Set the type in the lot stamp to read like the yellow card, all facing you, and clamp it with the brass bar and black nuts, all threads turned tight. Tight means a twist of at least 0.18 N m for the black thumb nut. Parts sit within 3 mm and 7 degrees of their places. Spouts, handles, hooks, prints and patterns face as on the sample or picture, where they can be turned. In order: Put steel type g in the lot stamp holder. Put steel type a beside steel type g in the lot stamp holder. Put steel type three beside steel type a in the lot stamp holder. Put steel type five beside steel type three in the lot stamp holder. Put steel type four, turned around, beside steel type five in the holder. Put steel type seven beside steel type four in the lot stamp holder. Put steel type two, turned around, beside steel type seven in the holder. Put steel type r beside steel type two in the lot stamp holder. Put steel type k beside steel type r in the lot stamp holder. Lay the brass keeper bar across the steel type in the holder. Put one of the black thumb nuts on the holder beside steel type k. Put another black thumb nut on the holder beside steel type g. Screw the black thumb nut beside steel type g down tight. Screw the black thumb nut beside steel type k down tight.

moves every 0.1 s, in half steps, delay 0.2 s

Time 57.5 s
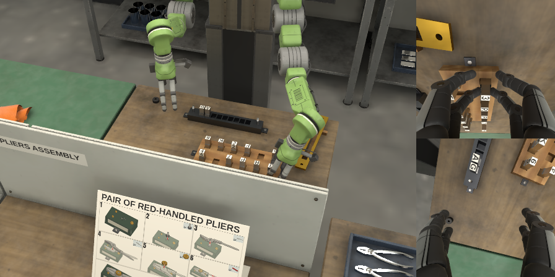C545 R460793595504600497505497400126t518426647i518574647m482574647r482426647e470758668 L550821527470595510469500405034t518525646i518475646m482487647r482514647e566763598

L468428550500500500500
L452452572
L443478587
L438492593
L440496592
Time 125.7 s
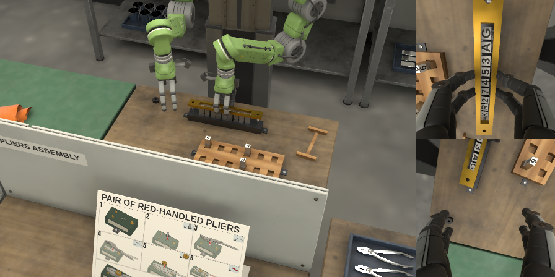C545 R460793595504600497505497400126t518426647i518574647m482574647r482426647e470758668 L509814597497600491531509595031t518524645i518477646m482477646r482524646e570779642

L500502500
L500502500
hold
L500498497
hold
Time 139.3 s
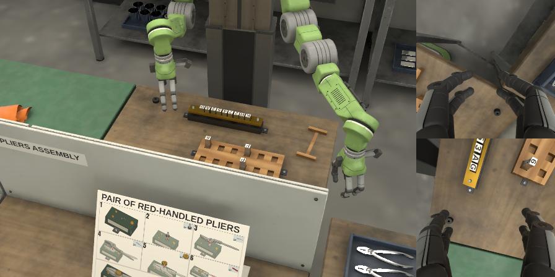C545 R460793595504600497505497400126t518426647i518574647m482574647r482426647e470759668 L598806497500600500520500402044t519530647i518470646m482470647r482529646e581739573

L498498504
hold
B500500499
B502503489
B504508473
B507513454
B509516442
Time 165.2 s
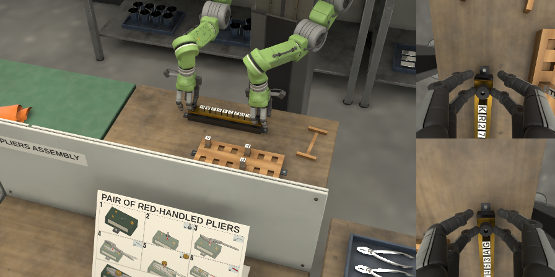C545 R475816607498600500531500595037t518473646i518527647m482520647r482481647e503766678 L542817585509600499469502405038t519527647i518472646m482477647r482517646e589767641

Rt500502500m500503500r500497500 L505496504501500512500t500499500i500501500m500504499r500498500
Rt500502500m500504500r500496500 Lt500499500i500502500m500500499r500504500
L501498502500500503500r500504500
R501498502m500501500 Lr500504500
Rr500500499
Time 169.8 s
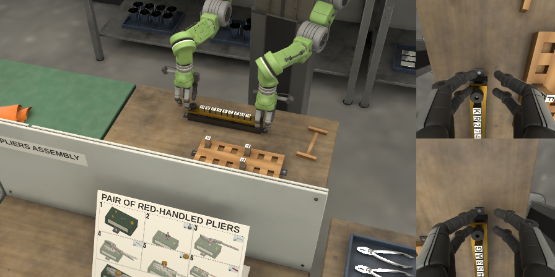C545 R473816613500600499531501595030t518477646i518523647m482521646r482471648e504766682 L545816580500600500469500405029t519522647i518477646m482471648r482522646e590768640

R520498447r500499500 L481500557m500499500
R538498473 L465500530m500496501
R547500486m500491499r500497501 L459502519
R538500493m500485498r500498501 L466502509m500498501r500487498
R525498529m500485497 L478500472r500486497
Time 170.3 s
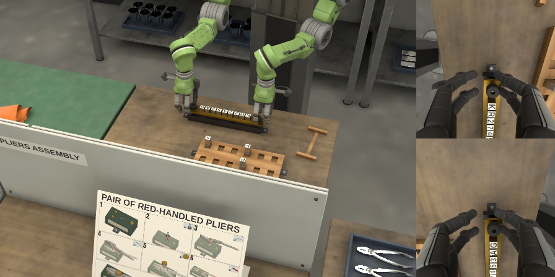C545 R475816603500600501530500595030t518477646i518523647m482534648r482479646e502765674 L543816589500600499470499405029t519522647i518477646m482479646r482533648e594769646

R511498563m500489497 L491498439
R487500558m500499500 L514498449r500499500
R466500531m500503501 L536498475r500503501
R453502518m500504501r500510498 L549500482m500511498
R459502509r500516497 L544500489m500516497
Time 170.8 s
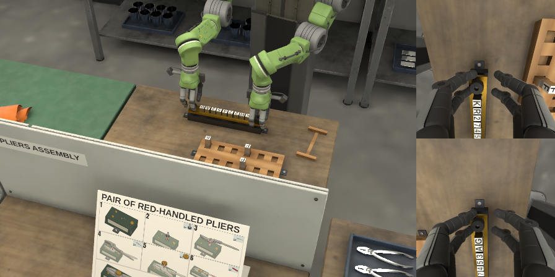C545 R477816611500600499530501595030t518477646i518523647m482519646r482466649e505766682 L540817582500600501469501405029t519522647i518477646m482466648r482520646e588768639

R476500473r500515497 L526498528m500516497
R495500438r500506499 L506500566m500507498
R520498447r500499500 L481500557m500499500
R538498473r500497501 L465500530
R546498484m500491499 L458500517m500497501r500492498
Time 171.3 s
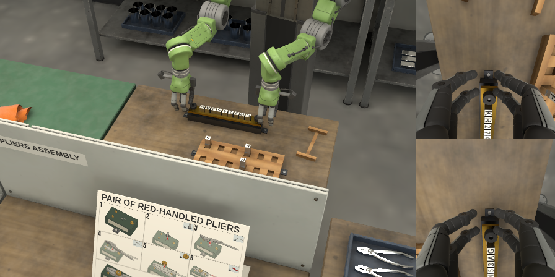C545 R471816605499600500531500595030t518477646i518523647m482527647r482481646e501765676 L547817588500600499469499405029t519522647i518477646m482482645r482526647e594769646

R538498493m500485498 L466502509m500498501r500487497
R525498529m500484497 L478500472r500486497
R511500563m500488497 L492498441r500491498
R488500557m500499500 L514496449r500499500
R471500528m500504501 L531498478r500503501
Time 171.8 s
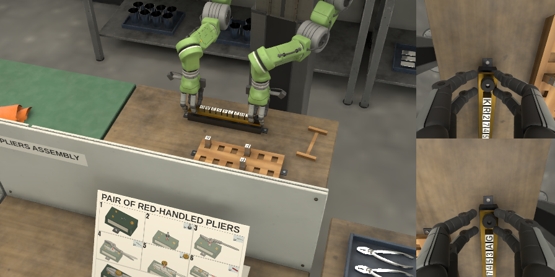C545 R479816606499600500530500595030t518477646i518523647m482520646r482478647e504766677 L539817586500600500469500405029t519522647i518477646m482478647r482520646e591769643

R472502496r500509498 L529500505m500511498
R490502475r500515497 L513500523m500515497
R500500477r500514497 L503500523m500514497
R501498492r500508498 Lm500510497
Rr500500501
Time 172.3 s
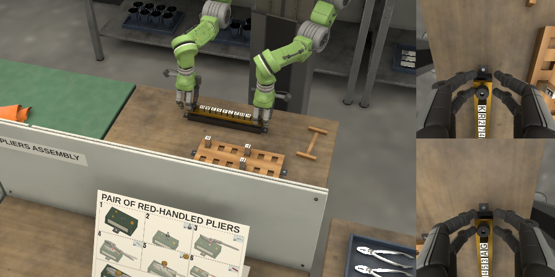C545 R475816608500600500531500595030t518477646i518523647m482522646r482477646e503766679 L543817585500600500469500405029t519522647i518477646m482476647r482522646e591769642

Rr500498501
R499498498 L501496504m500505499
R493498485r500499500 L507496515m500504499
R489498473r500499500 L509498528
R503498475 L498500530m500499501
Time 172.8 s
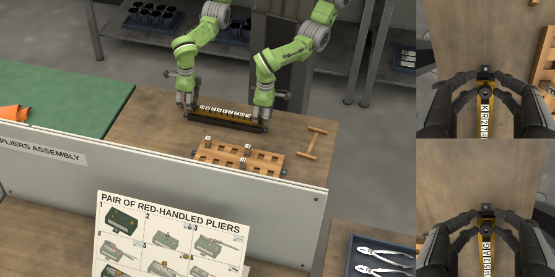C545 R475816607500600500531500595030t518477646i518523647m482522647r482479647e503766678 L543816586500600500469500405029t519522647i518477646m482481646r482522646e592769643

R519498483m500492499 L483502521m500496501
R527500489m500486498 L475504514m500495501r500489498
R522498498m500485497 L478502504r500487498
R516498533m500486497 L485500471r500489498
R508498562m500491497 L495498441r500492498
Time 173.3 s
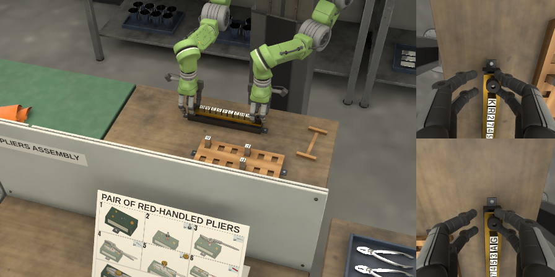C545 R478816602500600500530500595030t518477646i518523647m482527648r482478647e502765674 L540817590500600500469500405029t519522647i518477646m482479646r482526647e593769645

R488500557m500499500 L515498451r500501500
R468500530m500504501 L536498475m500501500
R453502518m500505502r500510498 L549500482m500511499r500504501
R457502510m500504501r500516497 L544500489m500516498
R476500473r500516496 L526500528m500516497
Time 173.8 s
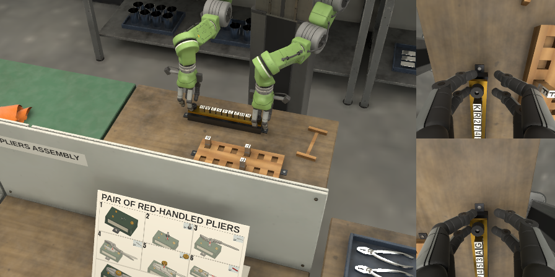C545 R475816612500600499530501595030t518477646i518523647m482519646r482465649e505766682 L543817581500600501469501405029t519522647i518477646m482465648r482520646e589769640

R497500437r500506499 L505500565m500507498
R520498444r500499500 L482500559m500499500r500501500
R538498473r500496501 L466500531
R545498486m500490498r500497501 L459502519m500497501r500492499
R536498495m500485497 L466502509r500487498
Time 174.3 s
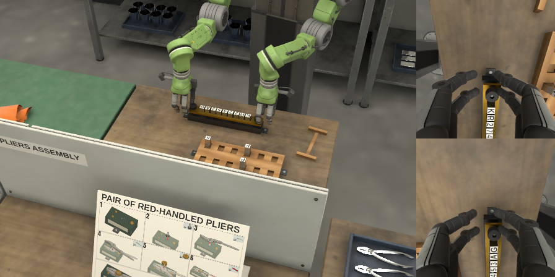C545 R472817604500600501530499595030t518477646i518523647m482534648r482480646e501765674 L545816589500600499470499405029t519522647i518477646m482480646r482532648e595769647

R525498529m500484497 L478500472m500499500r500486497
R512498561m500488497 L491498439m500499500r500490498
R488500557m500499500 L514498449r500499500
R466500531m500503501 L536498475r500503501
R452502520m500505501r500510498 L549500482m500511498
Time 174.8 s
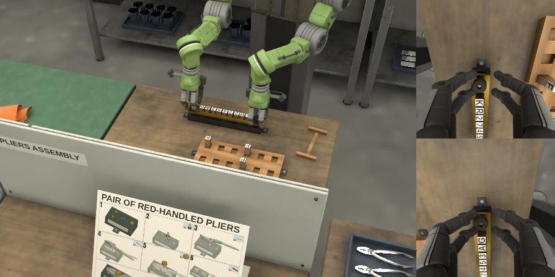C545 R479816610500600499530501595030t518477646i518523647m482518645r482473648e505767680 L539817583500600501469501405029t519522647i518477646m482471648r482518646e589769640

R457502510m500503501r500516497 L545500490m500516497
R476500473r500515497 L526500528m500516497
R497498437r500505499 L506498564m500506499r500501500
R520498444r500499500 L481498557m500499500
R538498473r500497501 L465500530m500497501
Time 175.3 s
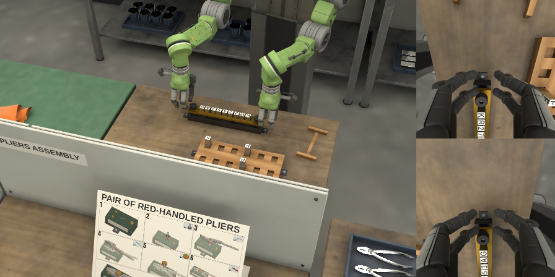C545 R471817606500600500531500595030t518477646i518523647m482523647r482481646e501766676 L547817586500600500469500405029t519522647i518477646m482481646r482522647e594769646

R546498487m500490498 L459502519m500497501r500493499
R538498493m500485497 L466502509r500487498
R525498529m500484497r500499500 L478500474r500487497
R511498563m500488497 L491498439r500491498
R487500558m500499500 L514498446r500499500
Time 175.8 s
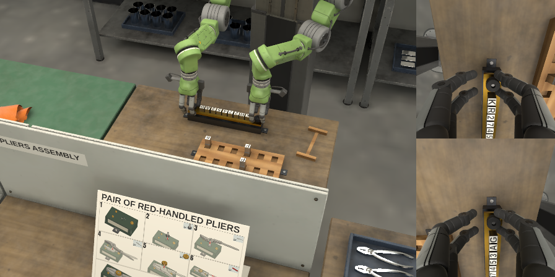C545 R479816604499600500530500595030t518477646i518523647m482522646r482478647e504766677 L539817588500600500469500405029t519522647i518477646m482478647r482522646e591770643

R468500530m500503501 L536498475r500503501
R455502520m500505501r500510498 L551500484m500511498
R459502509m500503501r500516497 L545500490m500517497
R476502473r500515497 L528498526m500518496
R495500438r500506499 L507498561m500518496
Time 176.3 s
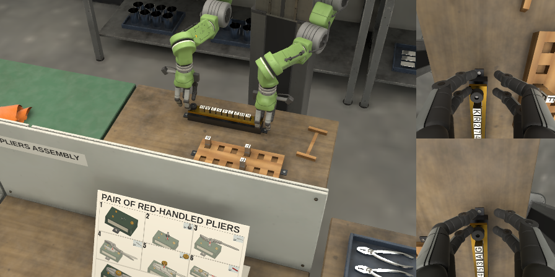C545 R471816613500600500531500595030t518477646i518523647m482522646r482475647e503766682 L546817580499600501469500405029t519522647i518477646m482467648r482522647e591769641

R520498444r500499500 L481500557m500505499
R538498473r500497501 L465500530m500497501
R546498487m500490498r500497501 L459502519m500495501
R538498496m500484497 L466502509m500496501r500487497
R525498529m500484496 L478500474r500487497
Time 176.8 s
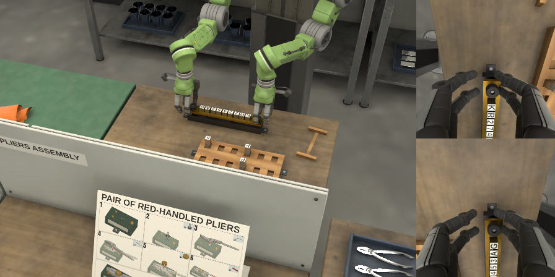C545 R476817603500600500530500595030t518477646i518523647m482533648r482478646e502766674 L542817590500600499470499405029t519522647i518477646m482480646r482531648e593770645

R512498561m500488497 L490498442r500491498
R487498555m500499500 L514496449r500499500
R466500531m500503501 L535498473r500502501
R453502521m500504501r500509498 L549500482m500510498r500503501
R459502512m500503501r500515497 L547500489m500516497
